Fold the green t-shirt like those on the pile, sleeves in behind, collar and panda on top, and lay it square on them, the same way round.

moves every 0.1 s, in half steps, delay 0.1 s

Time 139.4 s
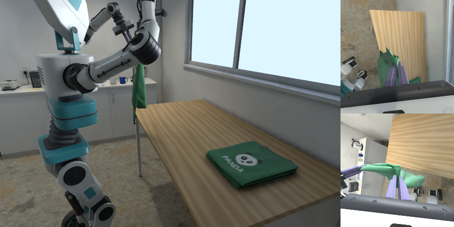C519 R468508521487576563529564429008e479502418 L443509583540591513586458528007e356487599

B500500460
L500500500 B500500454
R501500497 B500500448
B500500442
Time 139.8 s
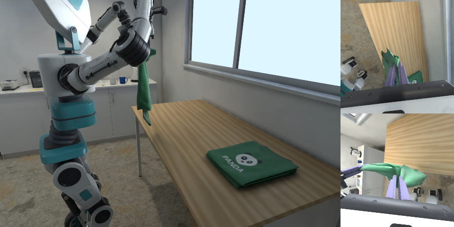C519 R471508508494576565521564426008e470502405 L455509573541591508589458517007e371487599

B500500437
B500500433
B500500430
R499498498 B500500426
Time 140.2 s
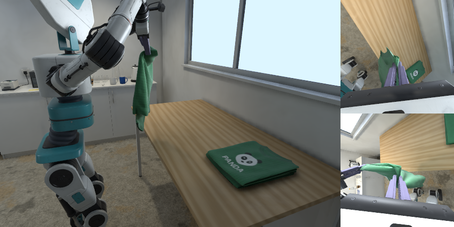C519 R474508487507576565506564424008e453502386 L470509554542591500591458500007e392487595

L501498497 B500500423
B500500420
R499500498 L500500500 B500500419
B500500418
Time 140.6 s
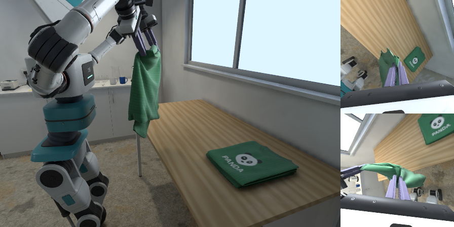C519 R472508462522576561488564424008e428502368 L484509527541591490588458479007e418487586

B500500417
B500500416
B500500417
B500500419
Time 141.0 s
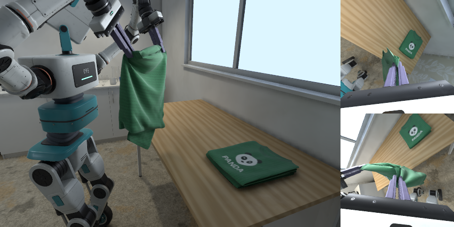C519 R463508435536576554470564430008e397502356 L491509496537591480580458457007e442487569

B500500420
B500500422
B500500425
B500500429
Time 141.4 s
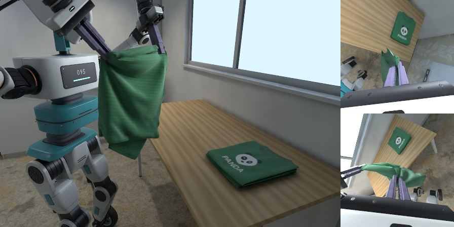C519 R448508413548576543453564439008e365502352 L490509465531591472567458439007e461487548

B500500433
B500500438
B500500443
B500500448
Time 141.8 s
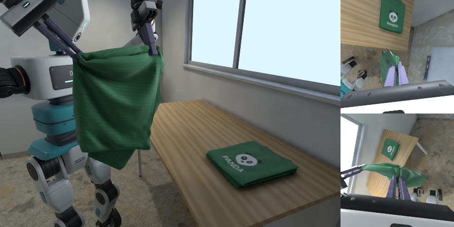C519 R432508397556576532442564450008e337502355 L483509439524591466553458426007e472487527

B500500453
R501500502 L501498502 B500500459
B500500465
B500500472
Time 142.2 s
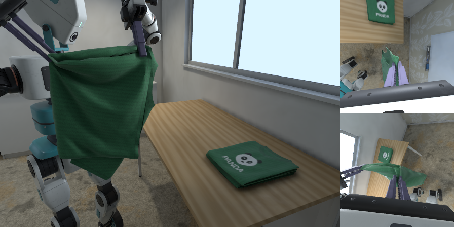C519 R418508388560576524435564459008e319502360 L476509422519591463542458419007e477487511

L501500502 B500500479
L502500503 B500500486
B500500493
B503500501
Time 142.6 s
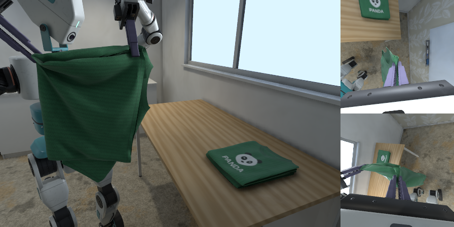C519 R412508385562576520432564464008e311502364 L471509415517591461536458417007e479487503

B512500511
R503500498 B524500522
R507502496501500502500 B536501532
L508504498 B546502540
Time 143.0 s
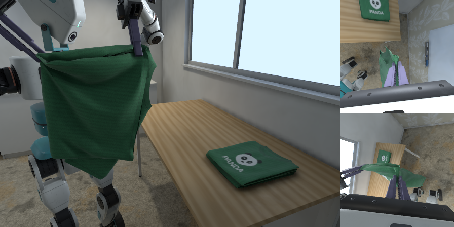C519 R418508383562576521434564462008e318502358 L476509415518590461538457418007e481487503

L505502501 B553502547
R503500501 L503500501500498500500 B559503553
B563503557
L503500501 B564503558
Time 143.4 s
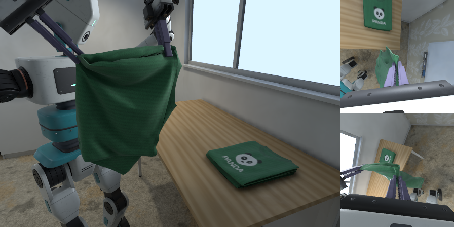C519 R449508376557576530439564453008e353502338 L502509416523591465550458425007e494487504

B563503557
B560503554
B554503549
B547502542
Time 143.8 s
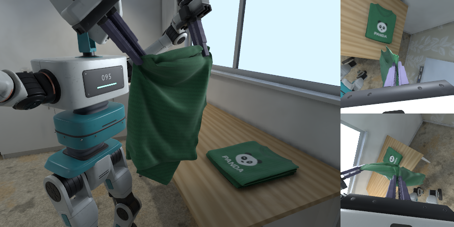C519 R487508374551576540448564443008e400502320 L533509423529591469563458435007e510487508

B538502534
L496498500 B527501525
B515500514
R493496500
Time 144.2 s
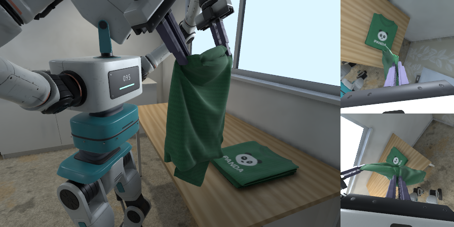C519 R512508376546576545455564438008e430502313 L552509430532591473569458442007e519487512

L495498499 B500500500
B501500501
B503500503
B504500503
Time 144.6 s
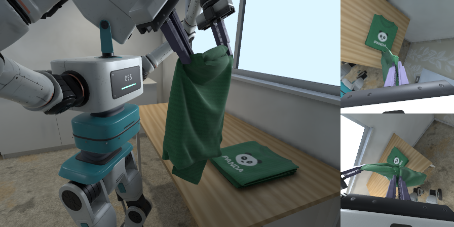C519 R512508377546576545456564437008e432502312 L552509430533591473570457442007e520487512

B505500504
R497500499 B506500505
B506500506
B507500506
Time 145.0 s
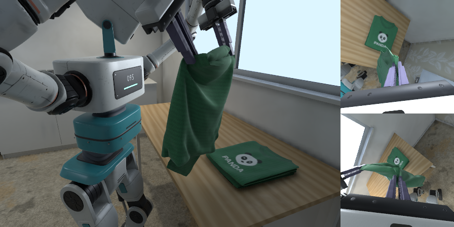C519 R515508377546576546456564437008e436502312 L554509431533591473570458443007e521487512

B508500506
B508500507
B508500508
B509500508
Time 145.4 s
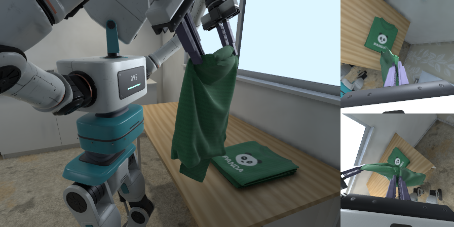C519 R520508377545576547457564436008e441502311 L558509432533591474572458445007e522487513

B510500509
B510500509
B510500509
B510500509
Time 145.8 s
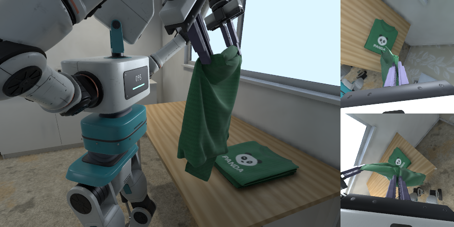C519 R526508379543576548459564435008e449502310 L562509435534591475573458446007e524487514

B511500510
B511500510
B511500509
B510500509
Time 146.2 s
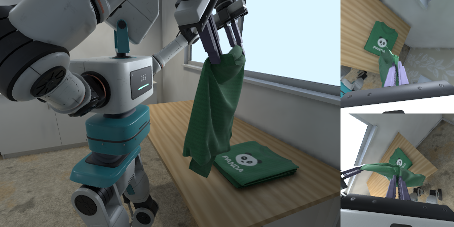C519 R532508380542576549461564434008e457502309 L567509437535591476575458449007e527487516

B510500509
B510500509
B510501509
B509501509
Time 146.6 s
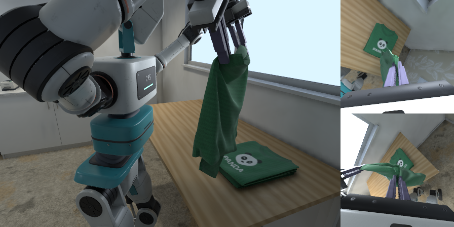C519 R538508382541576550463564433008e465502309 L571509439536591477576458451007e529487517

B509500508
B508500507
B508500507
B507500506
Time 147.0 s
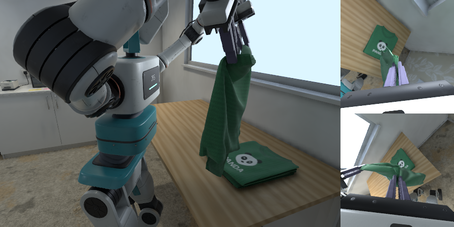C519 R543508383539576551465564432008e472502308 L575509442536591478577458453007e531487518

B506500505
B505500505
B504500504
B504500503
